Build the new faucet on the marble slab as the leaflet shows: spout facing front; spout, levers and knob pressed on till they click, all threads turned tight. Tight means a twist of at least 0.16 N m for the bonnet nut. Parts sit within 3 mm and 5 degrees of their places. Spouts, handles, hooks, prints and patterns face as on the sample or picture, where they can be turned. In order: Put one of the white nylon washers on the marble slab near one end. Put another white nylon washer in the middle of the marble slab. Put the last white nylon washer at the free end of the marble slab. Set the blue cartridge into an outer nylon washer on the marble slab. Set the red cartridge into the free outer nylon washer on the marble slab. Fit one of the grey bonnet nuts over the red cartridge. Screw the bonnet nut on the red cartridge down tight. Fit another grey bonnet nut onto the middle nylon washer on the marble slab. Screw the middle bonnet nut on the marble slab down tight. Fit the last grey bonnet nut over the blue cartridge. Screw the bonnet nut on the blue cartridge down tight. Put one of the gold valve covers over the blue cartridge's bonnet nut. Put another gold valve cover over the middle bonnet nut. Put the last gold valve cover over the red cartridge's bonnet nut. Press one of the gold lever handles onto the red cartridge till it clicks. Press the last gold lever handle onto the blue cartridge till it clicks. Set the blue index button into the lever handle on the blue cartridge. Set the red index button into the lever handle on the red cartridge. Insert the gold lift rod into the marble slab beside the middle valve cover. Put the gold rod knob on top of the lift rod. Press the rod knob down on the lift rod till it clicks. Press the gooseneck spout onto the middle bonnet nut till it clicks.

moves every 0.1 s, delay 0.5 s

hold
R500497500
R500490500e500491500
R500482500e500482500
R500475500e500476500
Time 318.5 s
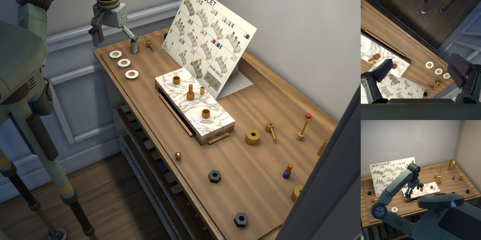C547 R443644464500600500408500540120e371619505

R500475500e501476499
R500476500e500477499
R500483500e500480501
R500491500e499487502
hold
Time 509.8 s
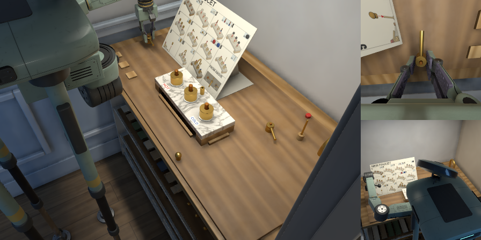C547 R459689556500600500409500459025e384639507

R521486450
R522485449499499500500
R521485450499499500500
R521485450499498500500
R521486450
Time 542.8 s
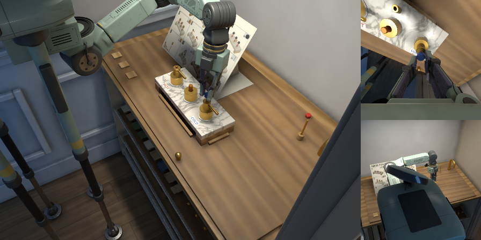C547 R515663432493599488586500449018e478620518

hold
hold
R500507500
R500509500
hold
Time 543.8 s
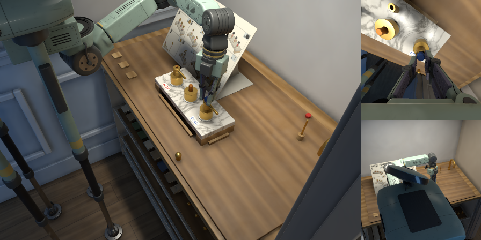C547 R515668432493599488586500449018e479622519

hold
hold
hold
hold
hold
hold
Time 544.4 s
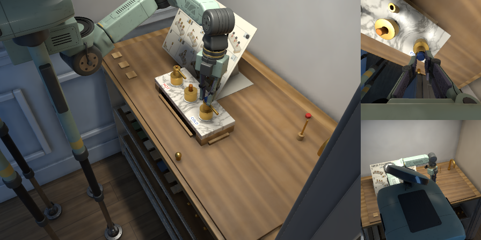C547 R515668432493599488586500449018e479622519

hold
R500495500
R501490501
R504485506
R508485514
R515491527502500499500
R520499536504500498500
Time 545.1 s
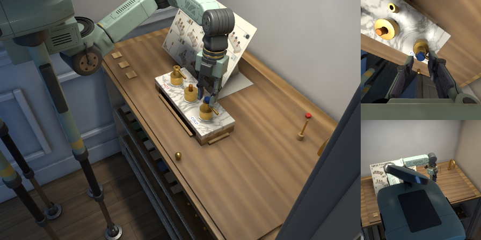C547 R515668432493599488586500449034e479622519

R525505545507500496500
R526507545509500495500e492501510
R523507542508500496500
R520506535
R514504525
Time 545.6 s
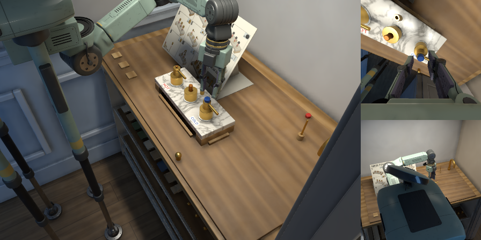C547 R519662437494599489586500449034e477620520

R508503515
R504501507
R501500502
R500500500
hold
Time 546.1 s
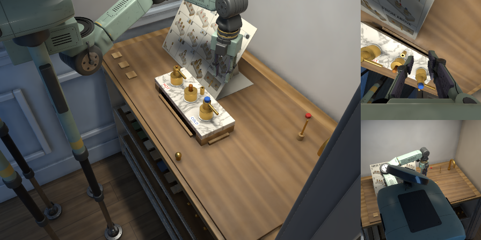C547 R531665458499600499586500449034e473621525

hold
hold
R500500499
hold
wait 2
B500498500
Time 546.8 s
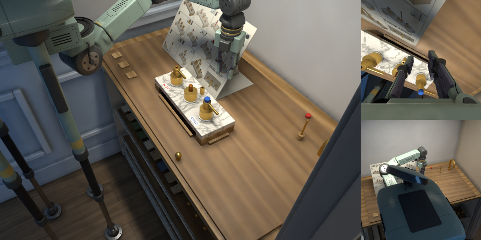C547 R533665462500600500586500449034e472621527

B500495500
B500490500
B500485500
B500479500
B500474500
B500469500
B500465500
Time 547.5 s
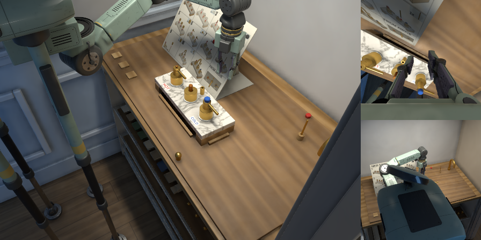C547 R533665462500600500586500449034e472621526

B500462500
B500460500
B500458500
R500500500 B500455500
B500454500
